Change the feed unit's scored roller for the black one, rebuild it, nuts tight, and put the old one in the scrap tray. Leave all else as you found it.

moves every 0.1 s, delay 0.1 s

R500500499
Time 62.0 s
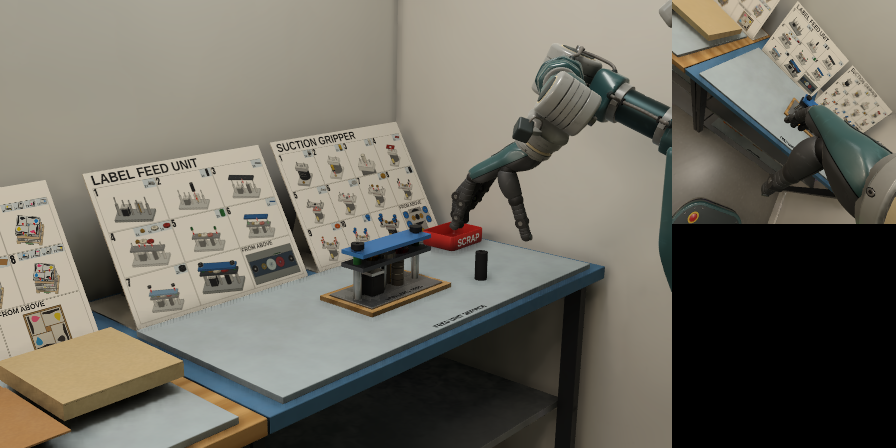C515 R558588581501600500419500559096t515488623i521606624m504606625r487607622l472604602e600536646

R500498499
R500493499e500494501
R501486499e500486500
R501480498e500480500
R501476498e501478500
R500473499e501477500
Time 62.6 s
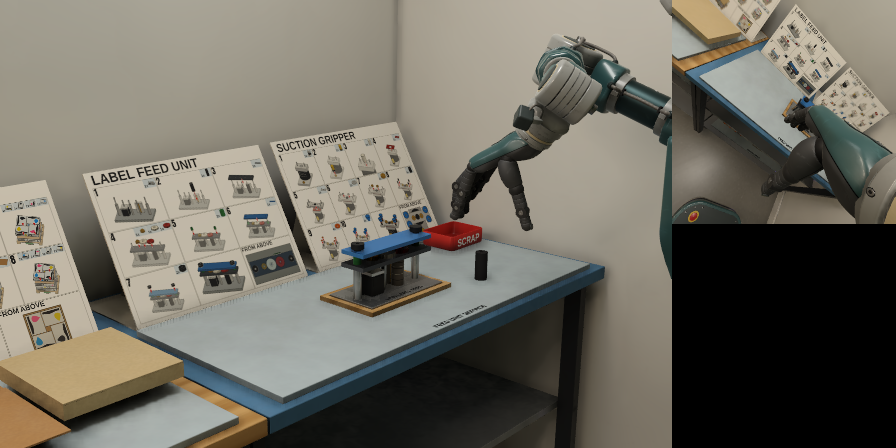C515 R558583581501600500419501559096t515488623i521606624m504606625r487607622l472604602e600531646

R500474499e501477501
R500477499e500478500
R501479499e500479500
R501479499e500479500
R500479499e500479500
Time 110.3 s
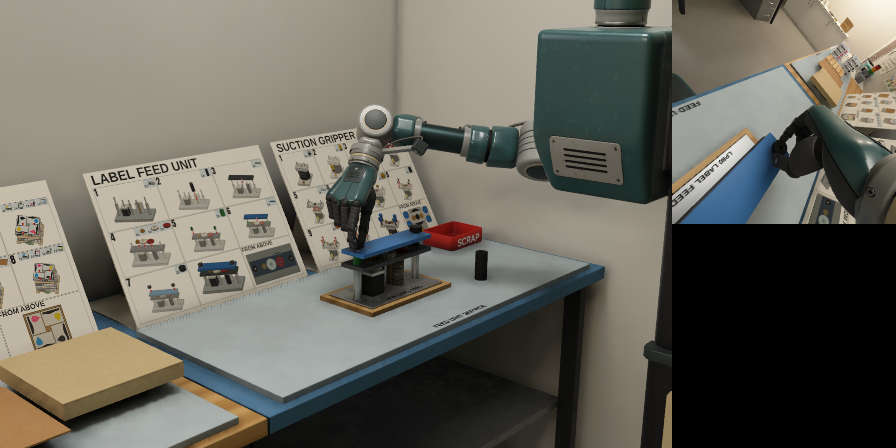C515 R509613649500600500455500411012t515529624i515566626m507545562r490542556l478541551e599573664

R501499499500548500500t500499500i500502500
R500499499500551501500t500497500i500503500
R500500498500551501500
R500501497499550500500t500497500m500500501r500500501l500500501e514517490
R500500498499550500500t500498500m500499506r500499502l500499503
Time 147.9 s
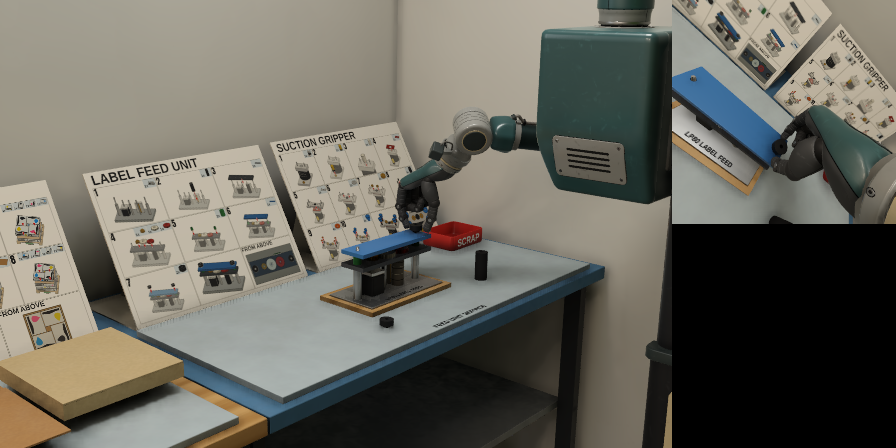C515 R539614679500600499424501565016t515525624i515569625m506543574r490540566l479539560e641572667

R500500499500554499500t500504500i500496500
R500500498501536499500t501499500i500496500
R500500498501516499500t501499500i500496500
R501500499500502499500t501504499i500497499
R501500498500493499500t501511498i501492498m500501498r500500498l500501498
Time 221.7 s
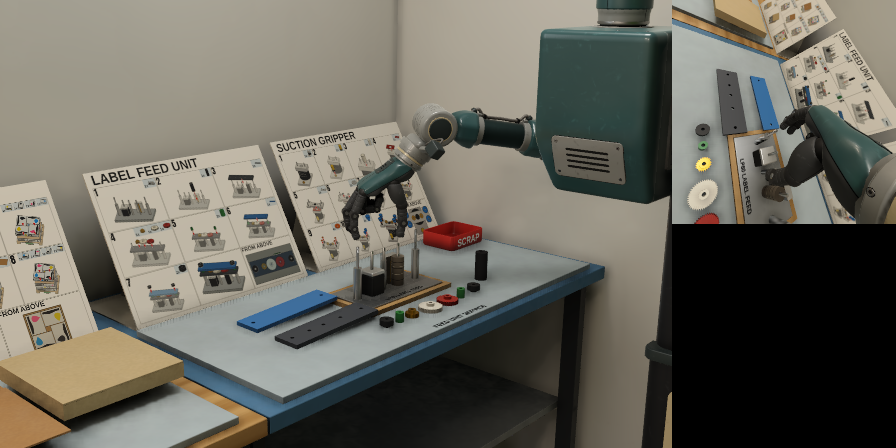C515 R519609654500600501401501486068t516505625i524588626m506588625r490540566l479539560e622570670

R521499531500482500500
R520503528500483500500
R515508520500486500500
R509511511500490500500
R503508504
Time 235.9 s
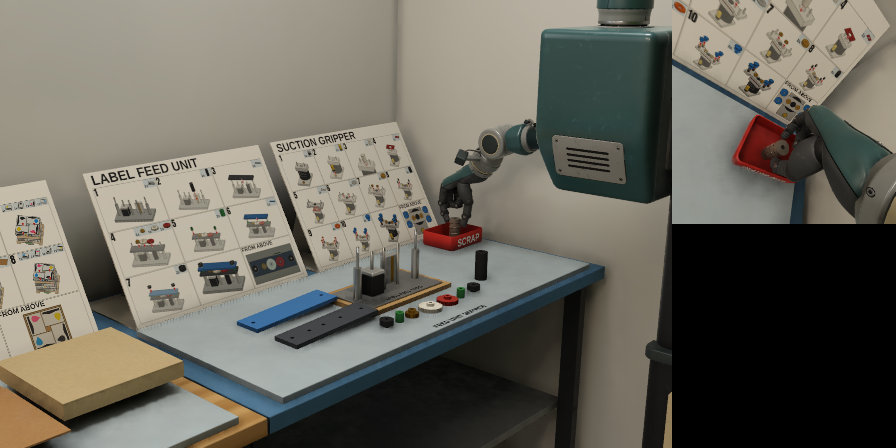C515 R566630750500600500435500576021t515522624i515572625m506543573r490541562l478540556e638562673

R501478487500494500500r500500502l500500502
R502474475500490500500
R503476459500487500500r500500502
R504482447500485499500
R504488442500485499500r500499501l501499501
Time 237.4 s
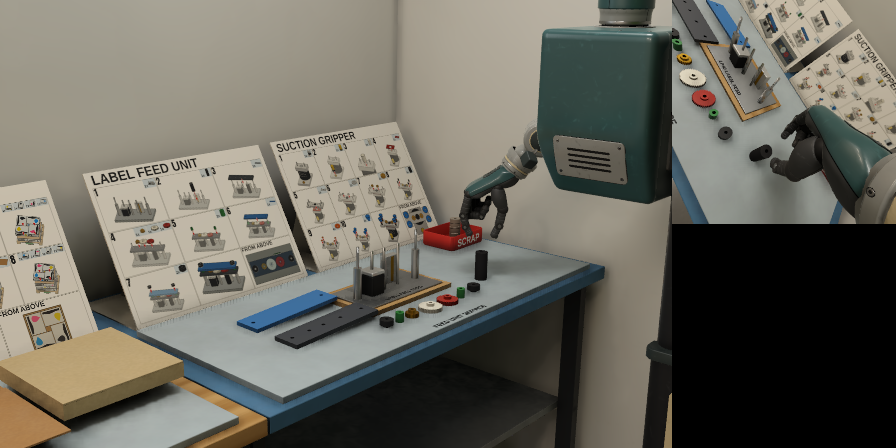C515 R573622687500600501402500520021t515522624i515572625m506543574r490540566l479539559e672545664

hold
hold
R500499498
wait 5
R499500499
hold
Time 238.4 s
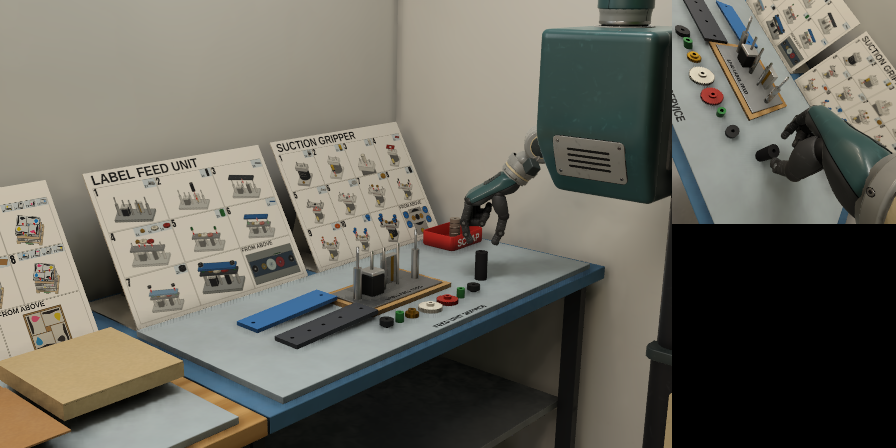C515 R573623686500600500402500519021t515522624i515572625m506543574r490540566l479539559e672545664

hold
hold
R500503499
R500508500500501500500
R500512499
R500513499
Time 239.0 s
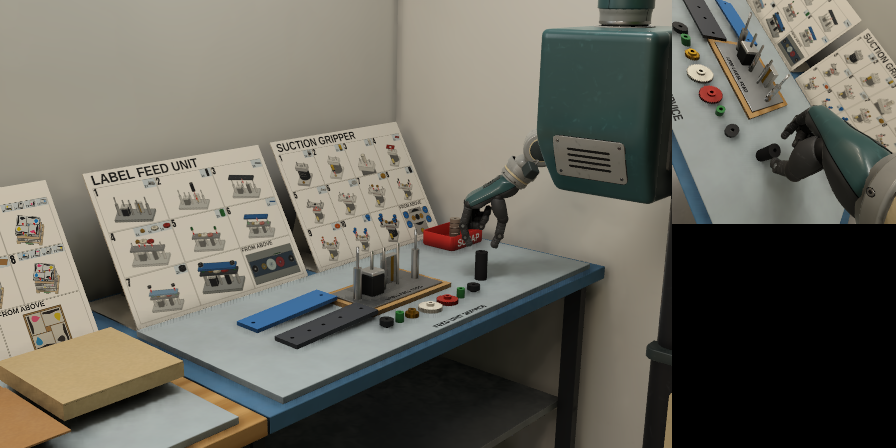C515 R573626686500600500402500520021t515522624i515572625m506543574r490540566l479539559e671547665

R500512499
R500510499
R500506498
R500503498
hold
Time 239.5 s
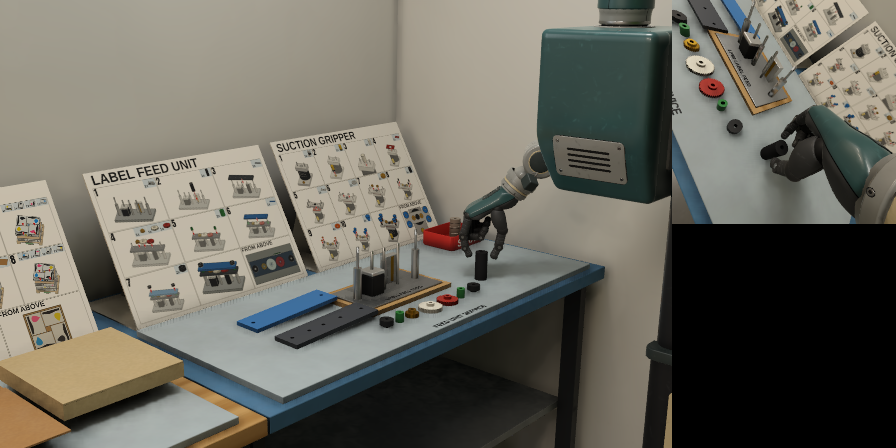C515 R573631686500600500402500520021t515522624i515572625m506543574r490540566l479539559e670549664

hold
Rt500503500i500498500
Rt500505500i500496500
Rt500505500
Rt500505500i500496500
Rt500504500i500496500
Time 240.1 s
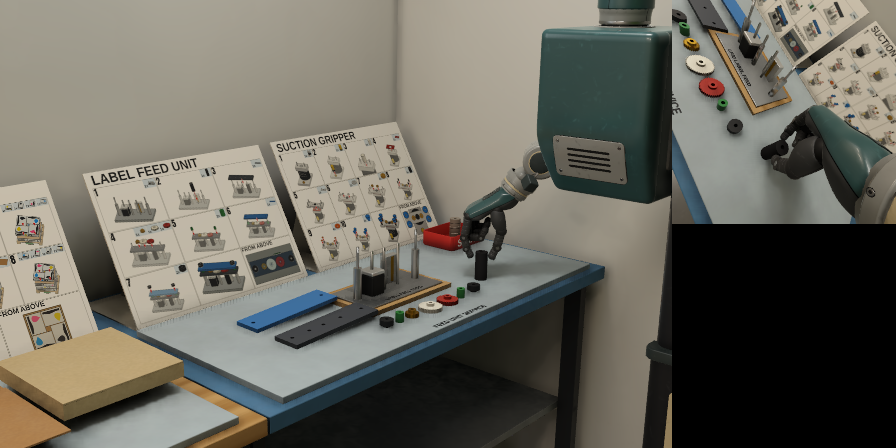C515 R573631686500600500402500520014t515527624i516568625m506543574r490540566l479539559e670550664

Rt500504500i500496500
Rt500504500i500496500
Rt499500500i499500500
Rt500505498i500495498r500500499
Rt501511497i501489497m500500497r500500497l500500497
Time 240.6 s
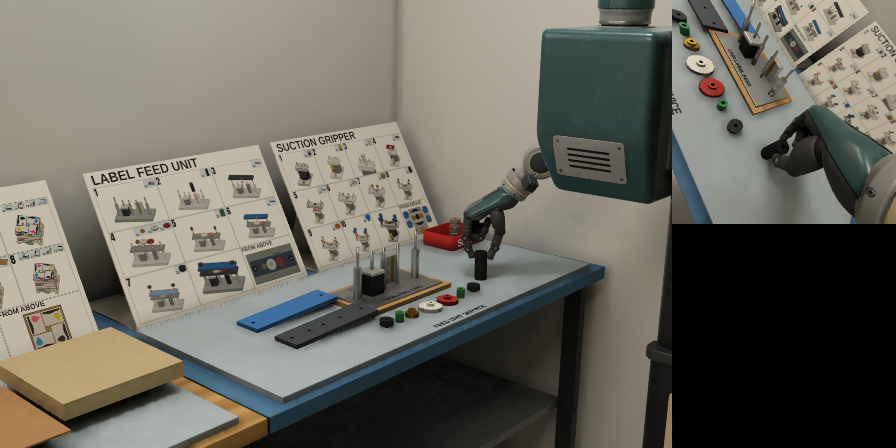C515 R573631686500600500402500520010t515530625i515566625m506543574r490540566l479539559e670550664

Rt502514496i502486496
Rm500500497r500500497l501500497
Rt501514496m500500497r500500497l501501498
Rm500500497l501501498
Rm500500497r500500497l500500498
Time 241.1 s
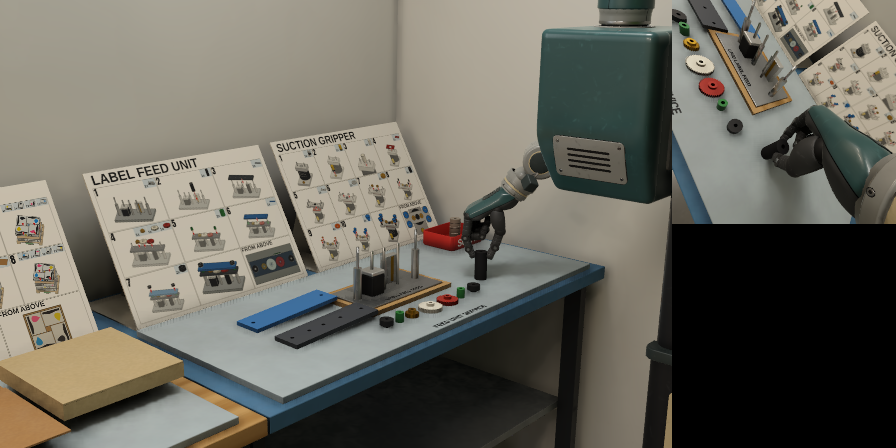C515 R573631686500600500402500520008t515531624i515564625m506543569r491540561l479540555e670550664

Rm500500497l500500498
R500496498t502514496m500500497r500500497l500500498
R499490498
R498480498500496500500m500500497r499501498l500501498
R495472496500492500500
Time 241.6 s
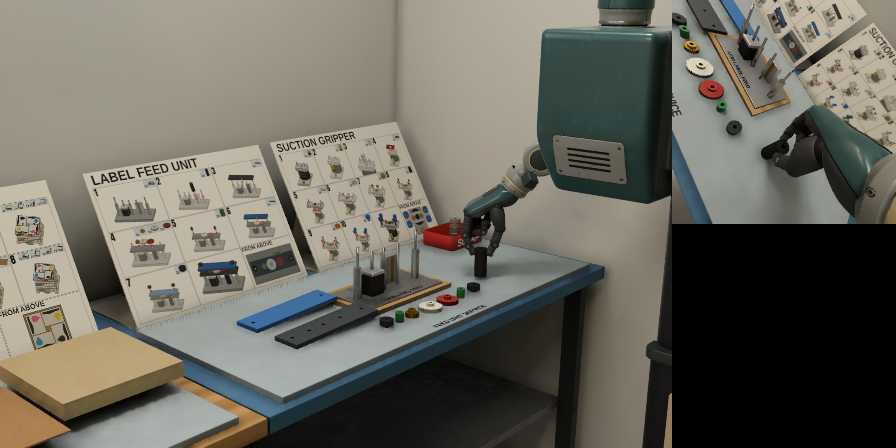C515 R572627686500600500402500518008t515531624i515564625m506544565r490540558l479540552e671548665

R486464493500489500500
R477462490500486499500m500502499r500502499l500501499e489499508
R468463487500484500500
R463468485500484500500
R459474483500485500500
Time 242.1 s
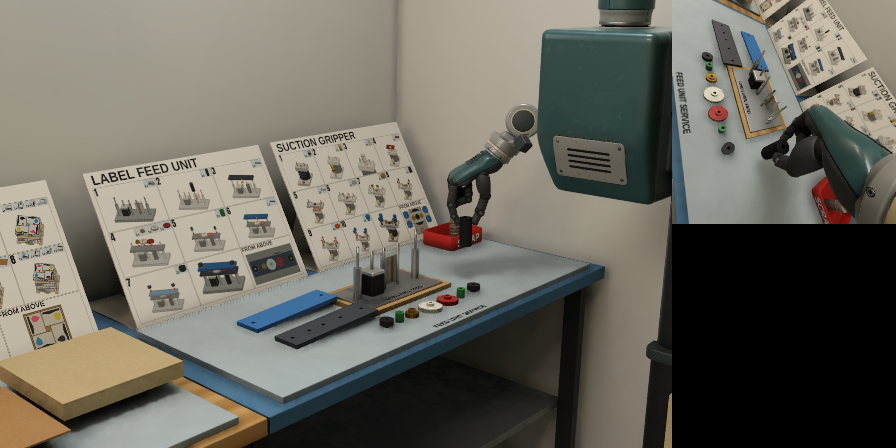C515 R560609682500600500400500493009t515531624i515564625m506545562r490543556l478542551e663549669

R457478482500485500500
R455481482500485500500
R455484482500485500500
R456490482500486500500
R461496484500487500500
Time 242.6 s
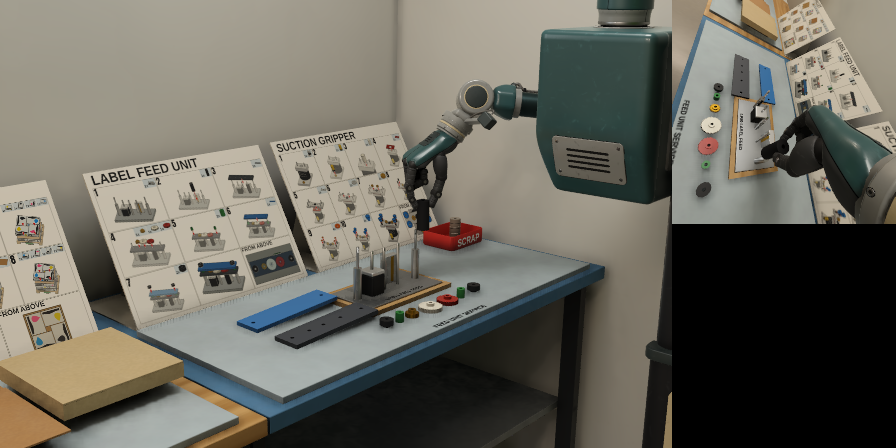C515 R539601673500600500405500469009t515531624i515564625m506545562r490543556l478542551e645557674

R472505488500490500500
R484511493500493500500
R494511496500496501500
R499507498
hold
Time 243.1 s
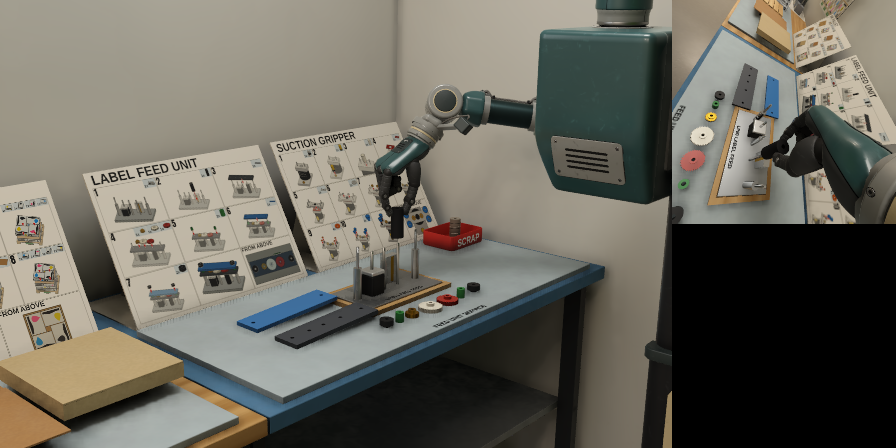C515 R528604669500600500410500455009t515531624i515564625m506545562r490543556l478542551e630562674

hold
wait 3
R501500499
R501502499
R501503499
R501503499
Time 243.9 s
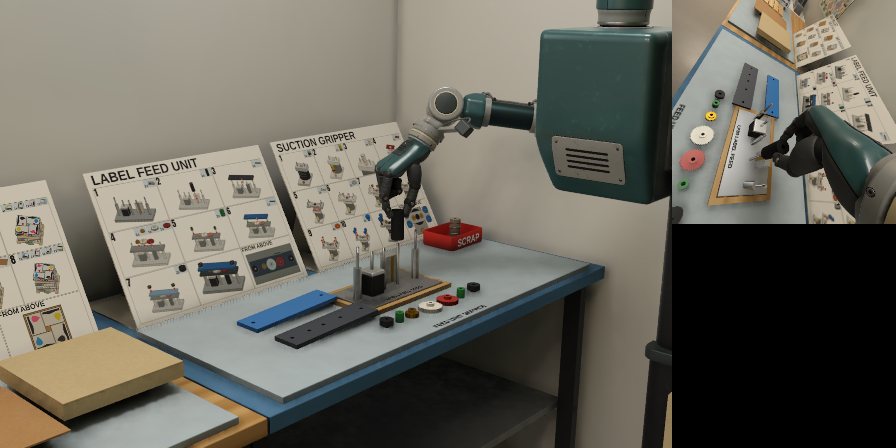C515 R529605670500600500410499456009t515531624i515564625m506545562r490543556l478542551e630563674

R501503499
R501504499
R500505499
R500506498
R500505498
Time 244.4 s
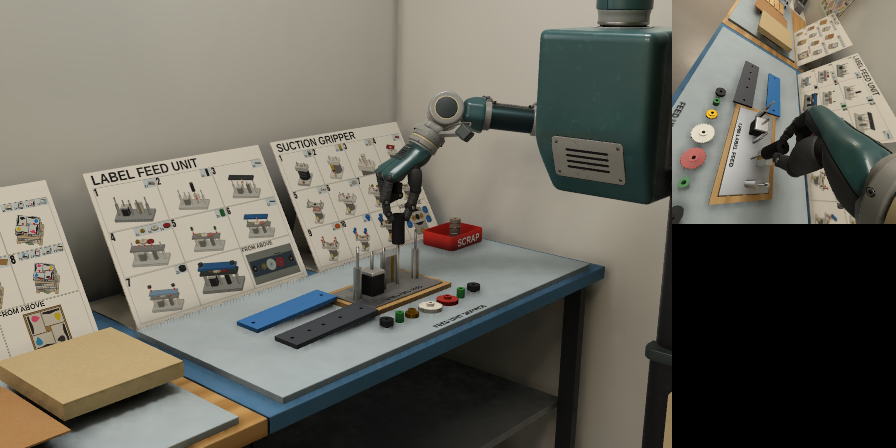C515 R529607670500600500410500456009t515531624i515564625m506545562r490543556l478542551e631563673

R500502498
hold
hold
R500507499
R500517499e500503498
R500524498
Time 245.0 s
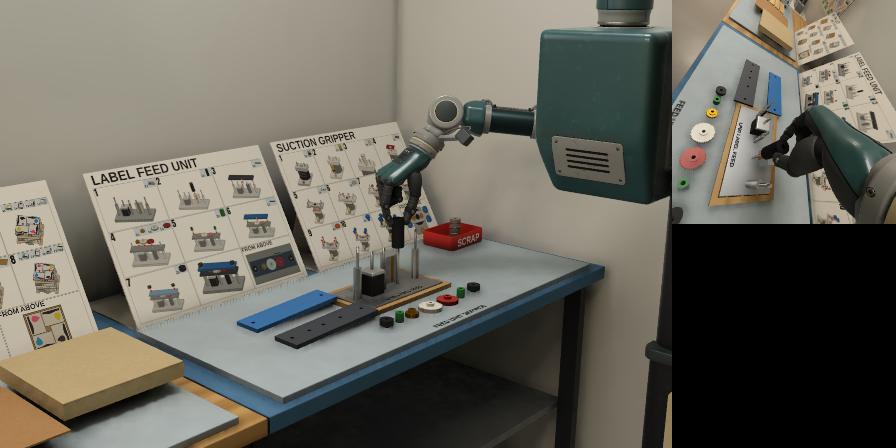C515 R529611670500600500410499456009t515531624i515564625m506545562r490543556l478542551e631565673

R500526499
R500527498
R500527499
R500524499
R500520499
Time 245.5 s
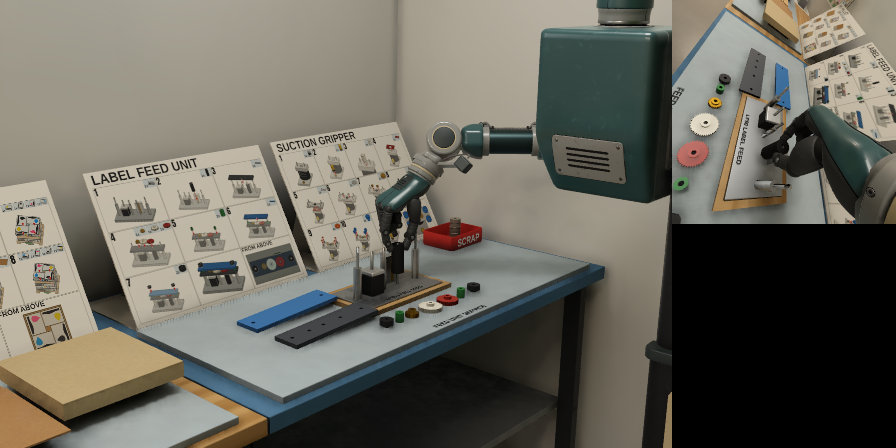C515 R529625670500600500410500456009t515531624i515564625m506545562r490543556l478542551e630570670

R500511499
hold
hold
R500502498500500500500
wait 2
Rt501507498i501494499
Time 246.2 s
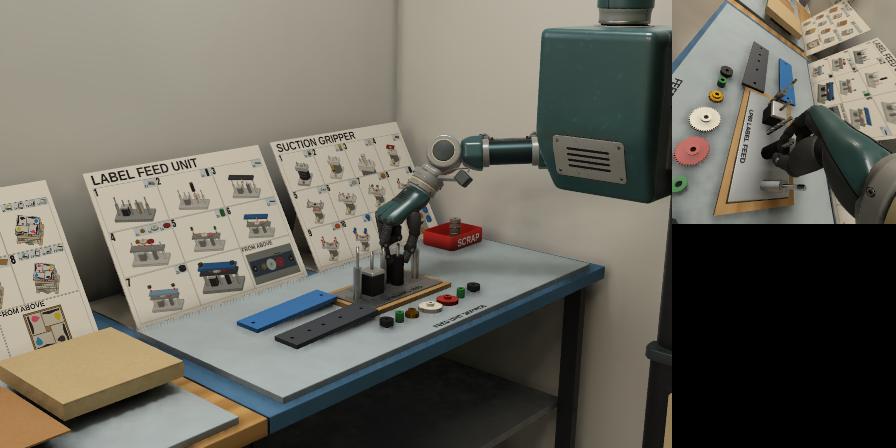C515 R529628670499600500410499456009t515531624i515564625m506545562r490543556l478542551e630571670

R500501499t500499500i500499500
R500500499i500501500
R500499498t500499500i500502500
R501495498t500499500i500502500
R501490498500501500500t500498500i500503500
R499480497500506500500t500494500i500505500m500499504r500500503l500499503
R498471495501511500500m500498507r500499504
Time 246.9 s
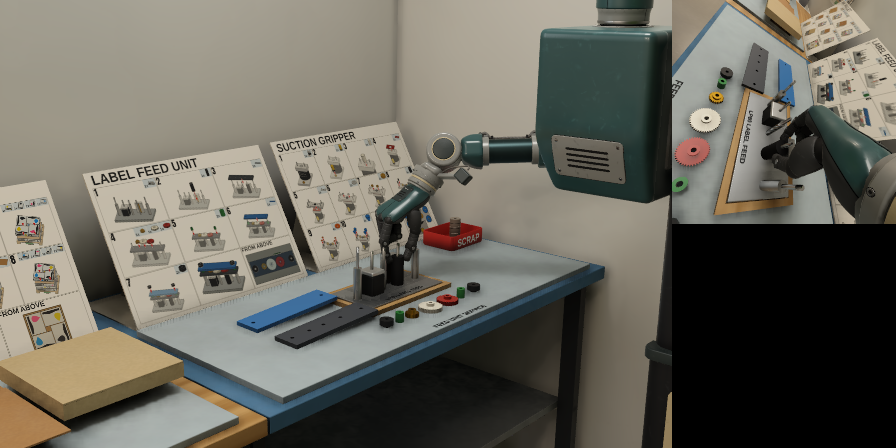C515 R529626669499600499410499457014t515528624i515568625m506545563r490543556l478542551e631569670

R494465489501515500500m500498507r500498507l501498506
R490465482500517500500m500499507l500499503
R484472474500518500500r500501503
R480482468500518499500r500500502l500500502
R478493464501519499500m500501502r500500502
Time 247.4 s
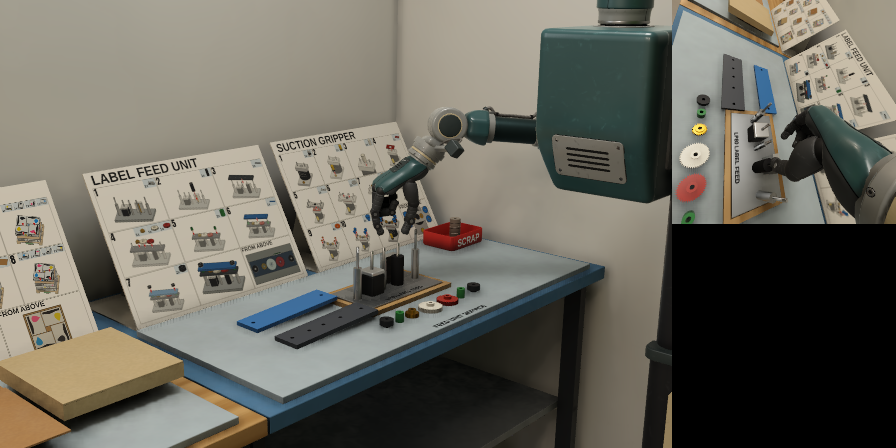C515 R524610661500600501401500484020t515523624i515571625m506543573r490541563l478540556e628567672

R477500463501519500500r500499502
R477506463500518500500l500500502e470517490
R477510464500518500500
R478512464501519500500l501500501
R478514464501519500500l501499501
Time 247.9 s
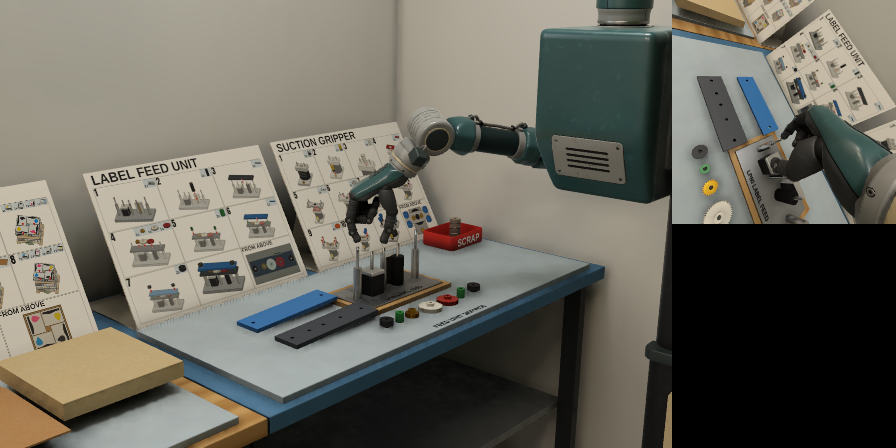C515 R512612643501600502402500517020t515523624i515571625m506544574r490540566l478540559e612577665

R478515465501518500500
R479517465501518499500
R479519466501519500500
R480521467501518500500e467516468
R482524471501517500500e471514469
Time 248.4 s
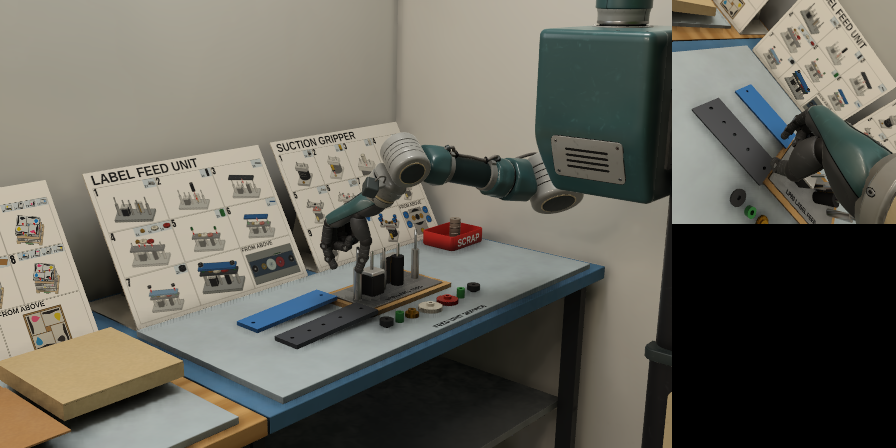C515 R501620625502600503413500549020t515523624i515571625m506544574r490540566l479539560e594588649

R485526476501517499500e475513469
R490524483500514499500
R495518490500509500500
R499511496501504500500
hold
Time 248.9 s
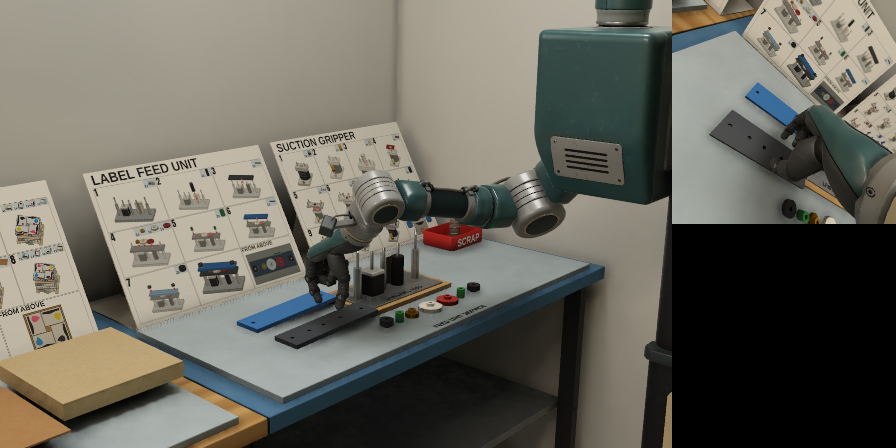C515 R496631616503600503426501568020t515523624i515571625m506544574r490540566l479539560e586592638

hold
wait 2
Rt500499500i500502501
Rt500492501i501510502m499501511
Rt500479502i501522502m498511533
Rt500471500i504524500m498541547
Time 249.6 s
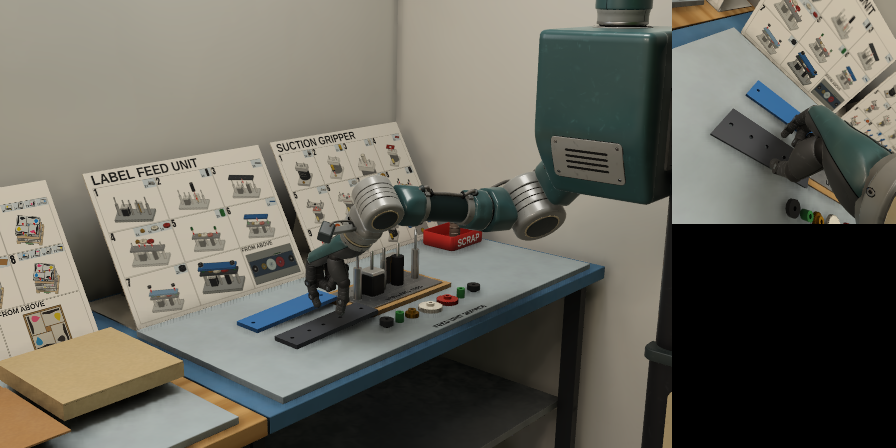C515 R496632616503600504427500568036t515514626i516583628m506545589r490540566l479539560e586593638

Rt500474497i506521497m500554538
Ri507513497m502544517
Rm502527502
hold
hold
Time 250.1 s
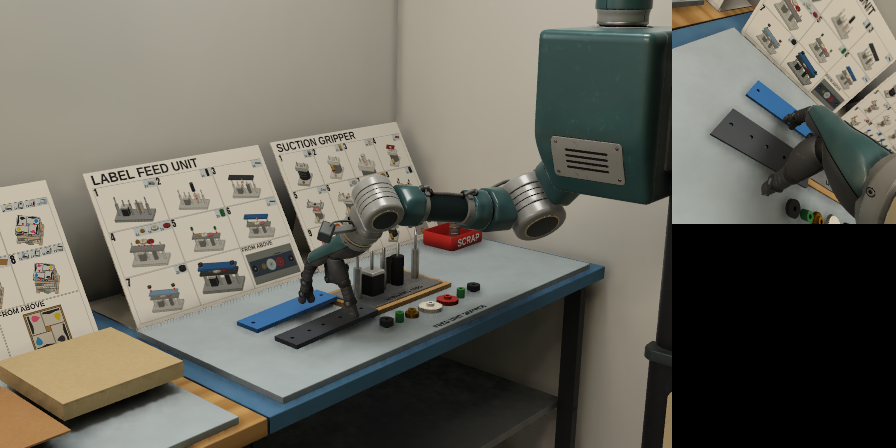C515 R496632616503600504427500568096t515488623i524606624m506603626r490540566l479539560e586593638

hold
R500504499500501500500t500510501i500495501m500495499
R500508500t500515501i500489501m500489499
R500510500t500515501i500488501m500488500
R500509500501501500500t500505500i500489500m500488500
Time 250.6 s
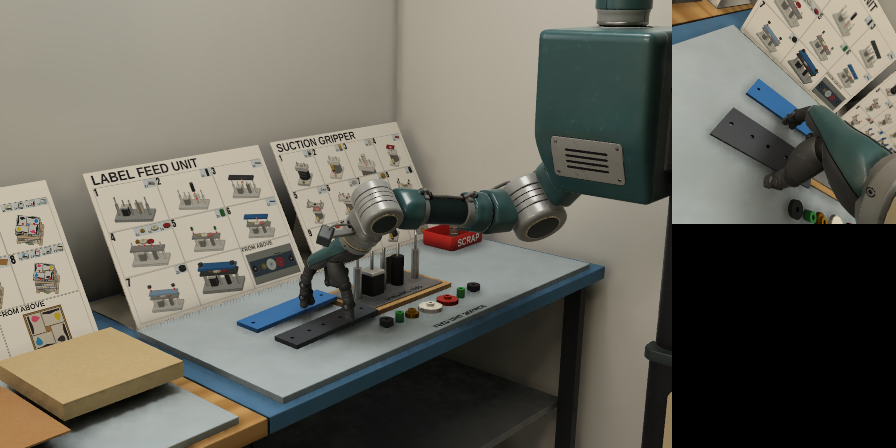C515 R496635617503600503427500569079t515502624i524595626m506596625r490540566l479539560e587593637

R500509499t500504500i500496500m500494500
R499510499t500502500i500496500m500496500
R499509500t500507500i500499500l500500499
R500508499t500501500
R500505499t500499500i500499500
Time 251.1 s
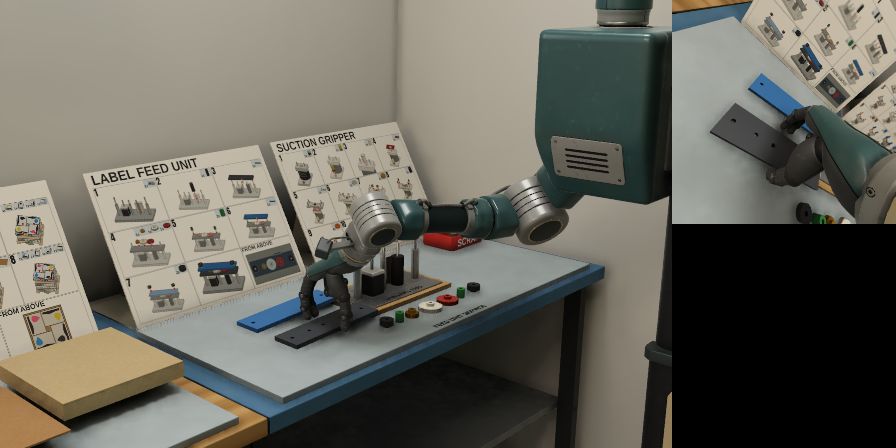C515 R495639617504600504428500569067t515507624i524589626m506589625r490540566l479539560e587594636

R500503499
R500501499
hold
Rt500503500i500498500m500497500
Rt500505500i500496500m500495500
Ri500496500m500495500
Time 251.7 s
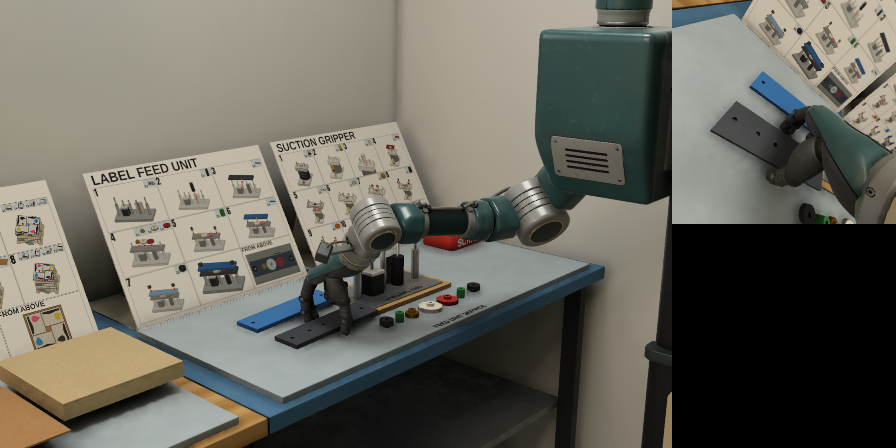C515 R495640617503600504428500569066t515506624i524587626m506587625r490540566l479539559e587595636

Rt500505500i500495500m500495500
Rt500504500i500495500m500495500
Rt500504500i500495500m500495500
Rt500504500i500495500m500495500
Rt500499500i500495500m501500500
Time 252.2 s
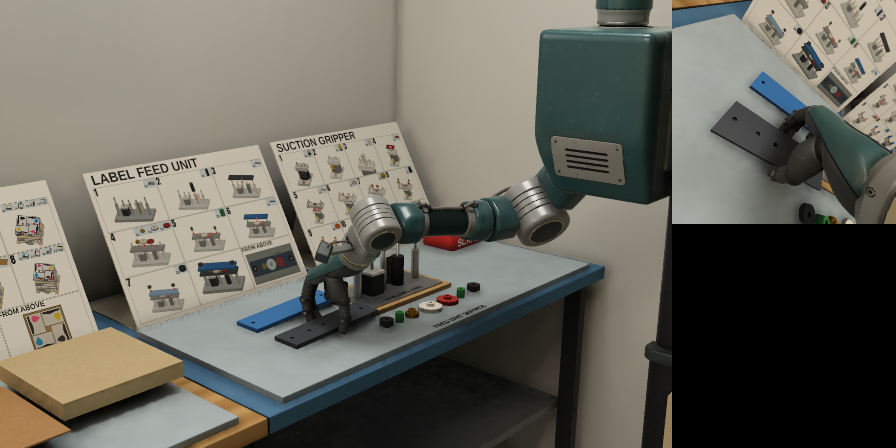C515 R495640617503600504428500569054t515511624i524580626m506579625r490540566l479539559e587595636

Ri500495500m500501500
Rt500501500i500499500m500499500
Rt500510499i500497499m500495499r500500499
Rt501517498i499493499m500491498r500500497l500501498
Rt501521497i499489498m500490497l501500497
Rr500500497l501501497
Rt501521497i499488499m500489498r500500497l501501498
Rr500500497l500500498
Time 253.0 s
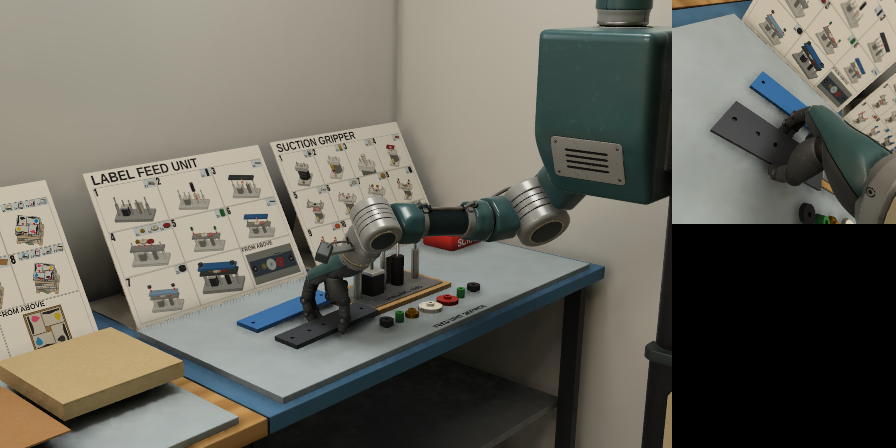C515 R495640617504600504428500569051t515512624i524578625m506578625r490540562l479540556e587595636

Rr500500497l500500498
hold
Rr500501497l500501498
hold
R501501499
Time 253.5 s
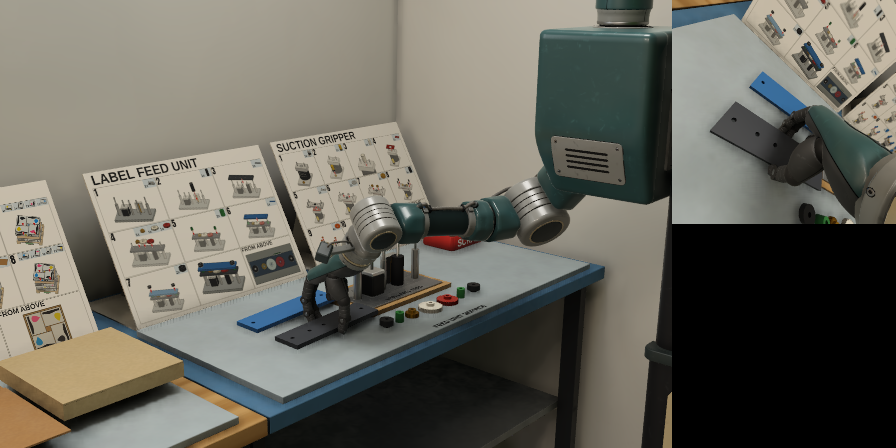C515 R495640617503600504428499569051t515512624i524578626m507578625r490541558l479540553e587595636

Rr499501499l500501498
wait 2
R500497499t502522497r500501499
R500491499
R500479499e496494506
R500468499500500501500e495491509
R502456503e494488511
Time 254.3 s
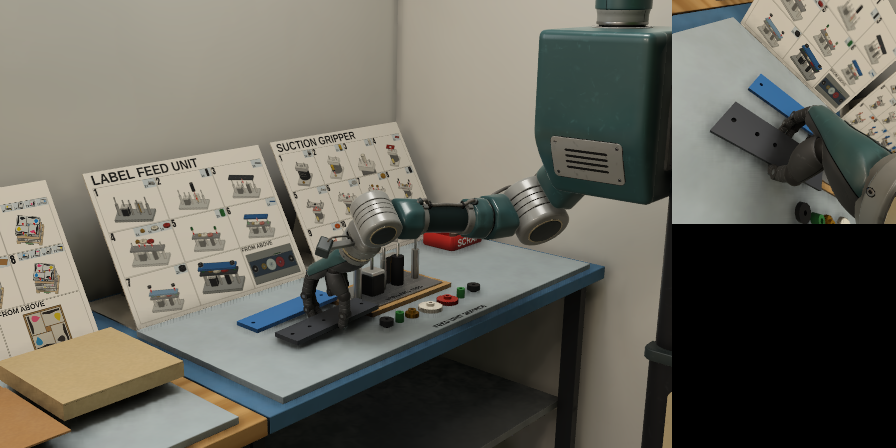C515 R496637617503600504428500569051t515512624i524578626m507578625r490542556l478541551e587594637

R504451507499500501500e495487513
R509452517e501486519
R514458528
R518467538499500500500
R521476544
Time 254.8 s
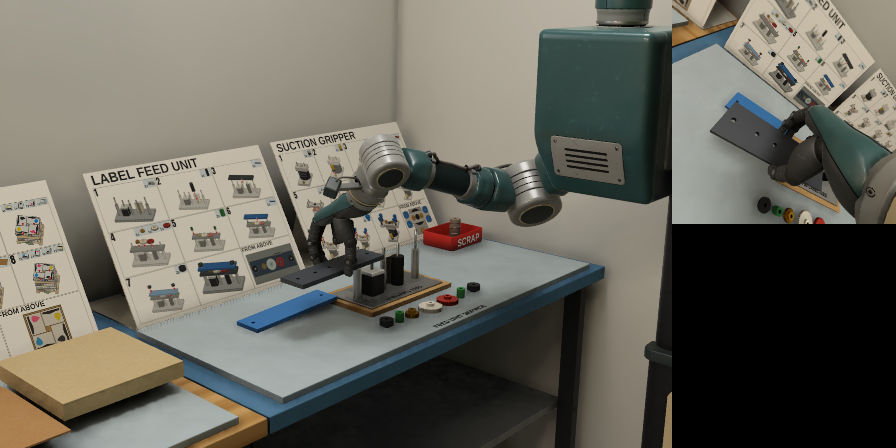C515 R499614624502600503428499570051t515512624i524578626m507578625r490542556l478541551e587587645

R523484547
R523489548500499501500e534489526
R523493548499499501500e537489524
R523496548e536489521
R522500545e534490516
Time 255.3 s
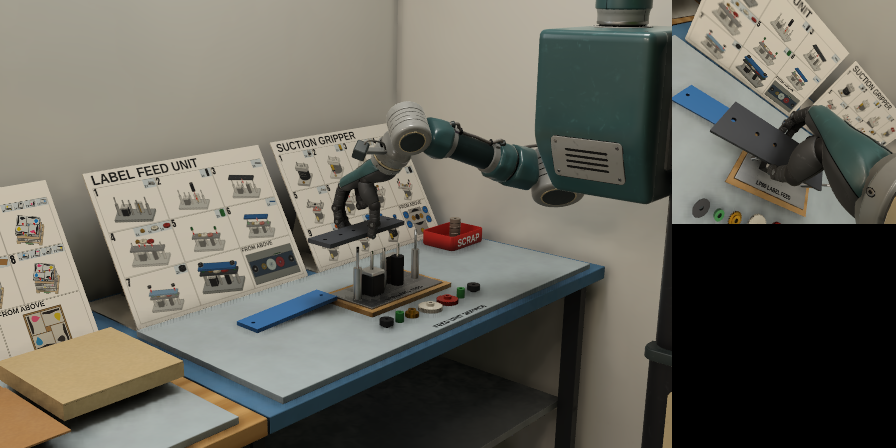C515 R511606652501600501428500569051t515512624i524578626m507578625r490543556l478541551e607581661

R520504541500500501500
R514509530
R509513518
R504510507
R501506501
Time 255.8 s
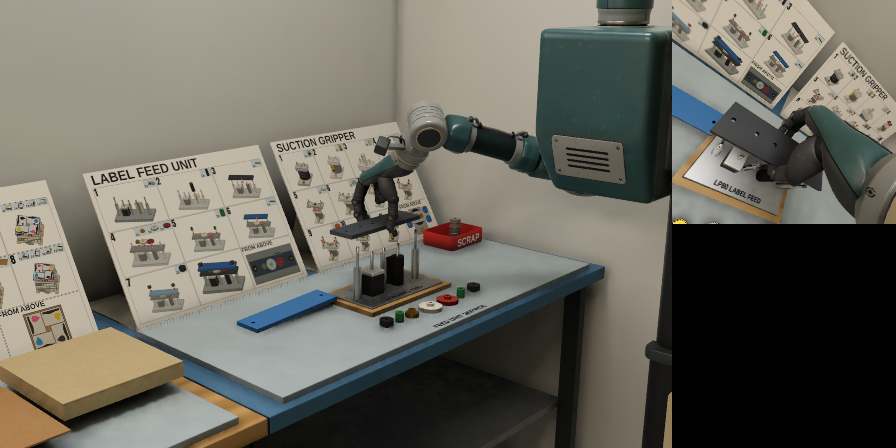C515 R518610668500600500427500569051t515512624i524578626m507578625r490543556l478541551e617579664

R500502498
hold
hold
R500499499
hold
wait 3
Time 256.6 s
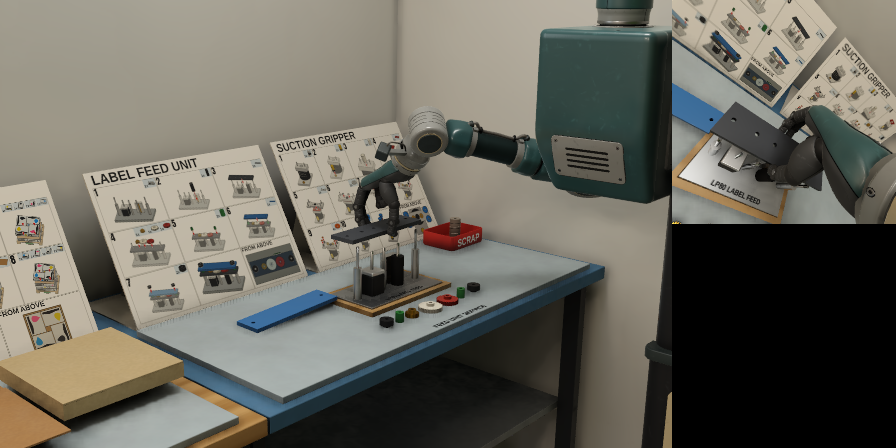C515 R518612669500600500427500569051t515512624i524578626m507578625r490543556l478541551e618580664

R500498498
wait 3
R501499498
R502500496499500500500
R504500495
R505500495
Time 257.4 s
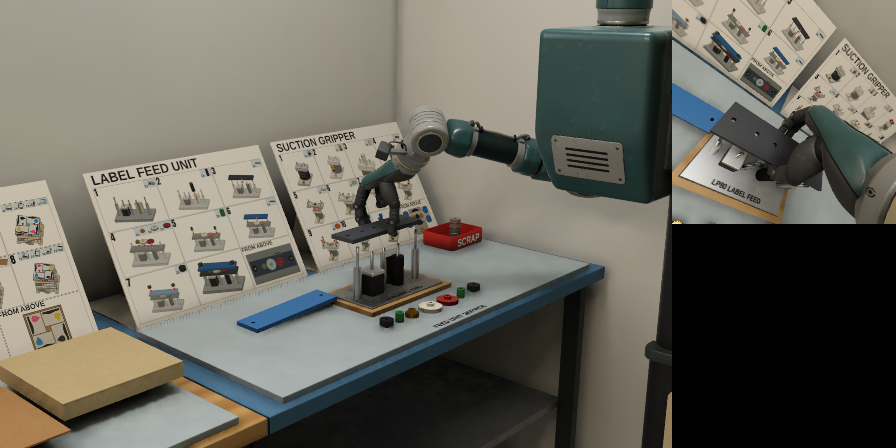C515 R519611668500600499427500569051t515512624i524578626m507578625r490543556l478541551e618580663

R505500495
R504501494
R504501494
R504501495499500500500
R504500495
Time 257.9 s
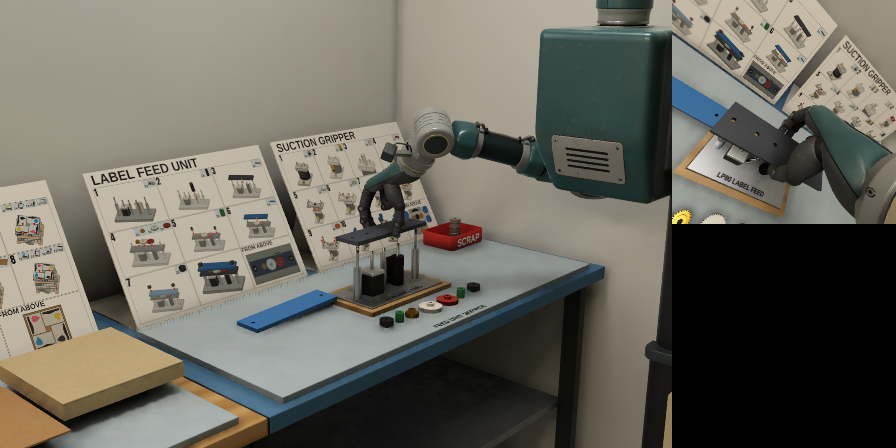C515 R521612666500600499427501569051t515512624i524578626m507578625r490542556l478541551e621581663

R504500495
R504500494
R503502495
R501504497
R500505499
